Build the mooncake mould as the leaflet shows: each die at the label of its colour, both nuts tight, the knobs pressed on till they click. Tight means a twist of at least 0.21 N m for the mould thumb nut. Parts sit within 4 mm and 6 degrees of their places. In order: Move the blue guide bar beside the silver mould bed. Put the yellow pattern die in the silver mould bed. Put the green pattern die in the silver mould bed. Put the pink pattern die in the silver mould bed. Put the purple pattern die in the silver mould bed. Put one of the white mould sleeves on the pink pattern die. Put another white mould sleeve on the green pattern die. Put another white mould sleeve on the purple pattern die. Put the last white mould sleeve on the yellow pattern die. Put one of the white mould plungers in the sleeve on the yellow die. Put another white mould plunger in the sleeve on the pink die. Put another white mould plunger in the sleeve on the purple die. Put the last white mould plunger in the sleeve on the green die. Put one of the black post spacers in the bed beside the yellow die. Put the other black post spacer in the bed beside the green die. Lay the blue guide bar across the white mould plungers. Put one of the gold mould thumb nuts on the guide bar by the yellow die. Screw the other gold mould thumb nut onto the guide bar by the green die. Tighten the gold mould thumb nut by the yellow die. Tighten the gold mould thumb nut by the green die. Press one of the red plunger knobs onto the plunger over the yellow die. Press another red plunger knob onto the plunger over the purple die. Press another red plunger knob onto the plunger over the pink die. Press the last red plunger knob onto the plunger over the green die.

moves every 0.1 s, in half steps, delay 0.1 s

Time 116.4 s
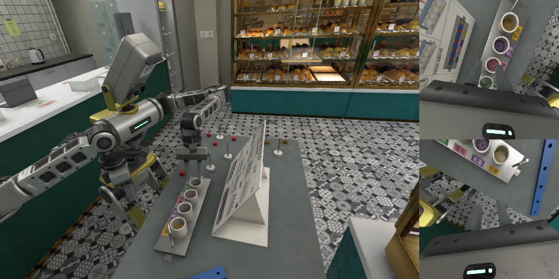C532 R437622374511599506549500413032e373591334 L480634405498595468400500506032e508585490

R565500590507486489500 L537472595504488501500
R567506590508488487500 L537472593503488501500
R569508589508488487500 L537476595503488501500
R567508590509488489500 L540482596504488501500e488498599
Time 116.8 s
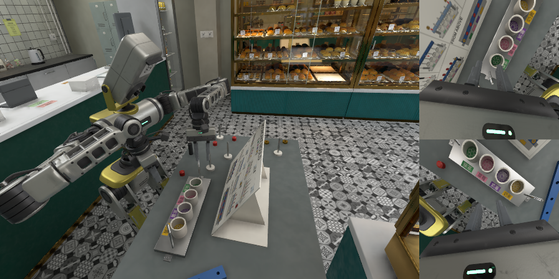C532 R450623392518598512556500417032e389587335 L488629423501595470400500498032e509583506

R567510590509488489500 L540486596504488501500
R566510588509486489500 L538494597504488501500
R566510588507486489500e587496541 L540498596504488499500
R567510590508488491500e582496545 L541500594504488499500
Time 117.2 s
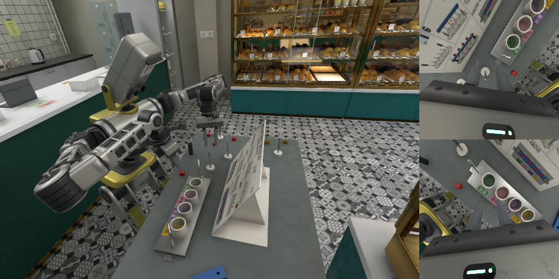C532 R464625412523595520565500424032e410586341 L496626445503596472401500489032e505585528

R567510590510488491500e577502549 L547500588504488501500
R568510587509488489500 L560500575503488501500
R568510587509488489500 L574500558503488501500
R567512590510486491500 L586500544504488501500
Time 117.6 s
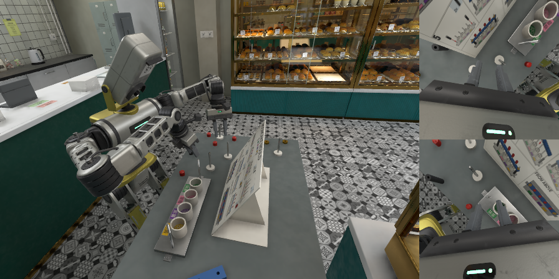C532 R479627432527592528572500430032e428586352 L508626463505596474402500480032e497590546

R568514587511486490500 L595500534504488501500
R568516585511488490500 L600500529503488501500
R566518586510488491500 L601500526502488499500e510492484
R566522588510488491500 L603502525504486499500
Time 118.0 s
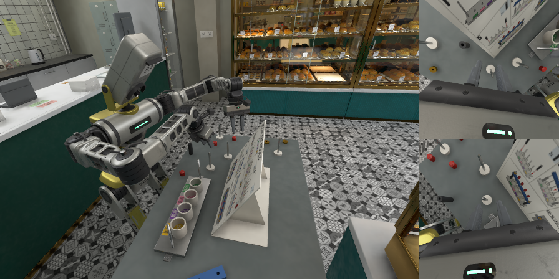C532 R493630452529588538578501438032e442590366 L529626470506597477404499471032e497591547

R566526586510488491500 L603502525504486499500
R565528584510488491500 L600508524502488499500
R561526579510490491500 L600514524502488499500
R553526567508492493500 L600518524502488499500
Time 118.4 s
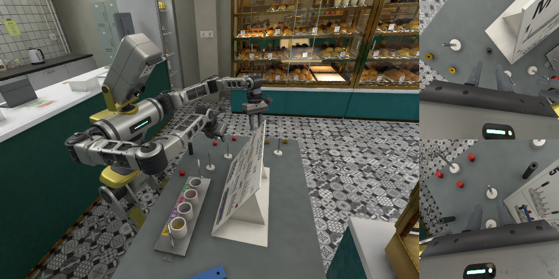C532 R509636473530582548585501447032e452598387 L555628477508598480408499460032e502590538

R541524550506492494500 L598524523502488499500
R527518531 L595530522504488499500
R517512513503498497500 L586536518504490499500
L568540514501492497500
